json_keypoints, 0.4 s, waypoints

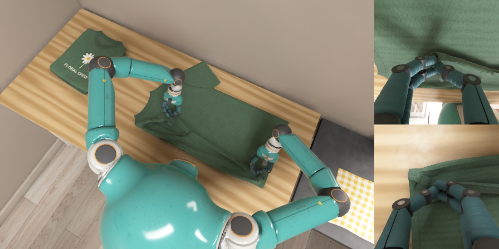R 358 -252 831, -51 -1 -86, 0 100 0, 0, tips 0 -5 142, 12 5 145, -12 7 145. L 413 225 837, -32 0 -95, 1 -100 0, 0, tips 0 4 141, 12 -7 145, -12 -6 145. Base. Camera -10 -95 1958, 34 18 -92, 48 -88 0
{"right": {"points": [420.2, -251.5, 933.4, 358.5, -262.2, 830.6, 358.4, -242.2, 830.5], "thumb": [0.0, -4.8, 142.0], "index": [11.5, 5.4, 144.6], "middle": [-11.5, 6.9, 145.1]}, "left": {"points": [451.0, 224.9, 950.4, 413.0, 214.6, 836.6, 412.7, 234.6, 836.7], "thumb": [0.0, 4.2, 141.3], "index": [11.5, -7.3, 144.5], "middle": [-11.5, -6.4, 144.6]}, "base": [0.0, 0.0, 0.000]}

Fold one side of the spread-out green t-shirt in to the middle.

{"right": {"points": [445.7, -255.2, 926.6, 371.6, -266.9, 832.4, 371.5, -246.9, 832.1], "thumb": [0.0, 13.1, 131.6], "index": [11.5, -9.8, 136.4], "middle": [-11.5, -10.0, 136.7]}, "left": {"points": [479.8, 224.6, 945.0, 425.8, 215.2, 837.8, 425.7, 235.2, 838.0], "thumb": [0.0, -12.8, 131.2], "index": [11.5, 7.9, 137.3], "middle": [-11.5, 8.7, 137.2]}, "base": [0.1, -0.2, 0.000]}
